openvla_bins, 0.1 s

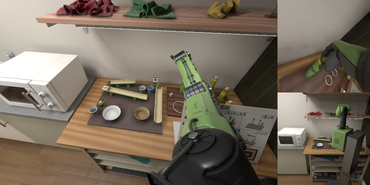R 355 -123 849, 11 65 75, 89 -40 22, 28, tips 15 24 125, 24 67 126, 6 68 125, -10 43 56. Base. Head -40 45. Camera 693, 0 -71 -70

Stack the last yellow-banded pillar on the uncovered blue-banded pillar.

128 130 129 128 127 128 36 128 128 128 128 128 128 128 128 128 128 128 128 128 128 128 128 128
